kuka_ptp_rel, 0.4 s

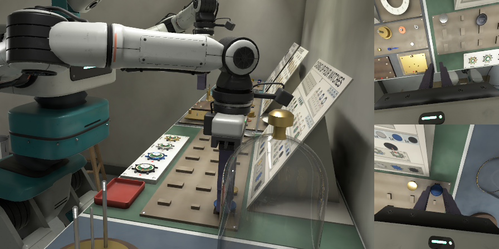R joints 105 34 -107 70 -75 87 -152, 572 -251 29, 0 0 -100, 8 -100 0, 40. L joints 124 64 -98 115 113 -104 57, 370 292 143, 0 0 -100, 8 -100 0, 19. Torso joints 268. Base. Camera 675 -837 332, -29 92 -27, 95 31 4

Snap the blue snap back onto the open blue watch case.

R: PTP_REL {A1 3.26, A2 1.82, A3 0.42, A4 12.81, A5 0.86, A6 -0.07, A7 10.66}
R: GRIP(30.3)
L: PTP_REL {A1 0.00, A2 -0.03, A3 0.00, A4 -0.06, A5 0.01, A6 -0.02, A7 -0.02}
